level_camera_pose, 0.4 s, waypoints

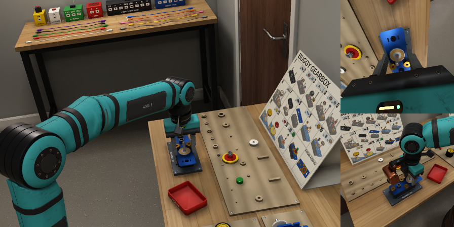R -40 862 1154, 0 100 0, -99 0 -13, 50. Camera 928, -5 53 85, 99 10 0
R490716539500600500401500487050

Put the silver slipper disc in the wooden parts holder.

R490716538500600500401500487010
